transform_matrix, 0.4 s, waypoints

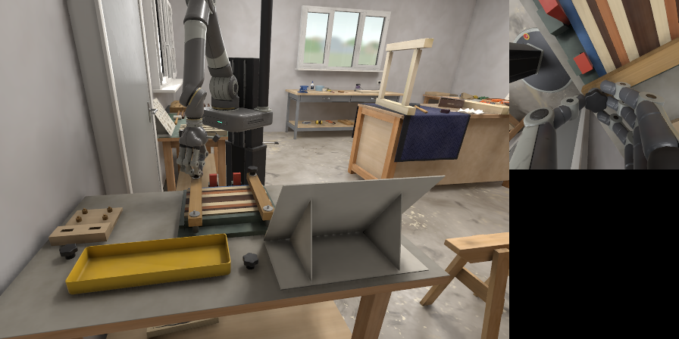R 397 213 955, 2 0 -100, 92 38 2, 32, tips 0 -25 174, 30 19 174, 0 30 178, -30 17 175. Base. Camera 957 1036 1353, -69 -62 -37, -68 73 3
matrix: -0.384 0.923 0.024 0.397 0.923 0.384 0.003 0.213 -0.006 0.024 -1.000 0.955; gripper: 0.032; thumb: 0.000 -0.025 0.174; index: 0.030 0.019 0.174; middle: 0.000 0.030 0.178; ring: -0.030 0.017 0.175
base: 0.000 0.000 0.000

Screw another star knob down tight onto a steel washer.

matrix: 0.155 0.987 0.033 0.399 0.988 -0.155 -0.005 0.214 0.000 0.033 -0.999 0.957; gripper: 0.018; thumb: 0.000 -0.003 0.166; index: 0.030 0.013 0.174; middle: 0.000 0.008 0.172; ring: -0.030 0.011 0.173
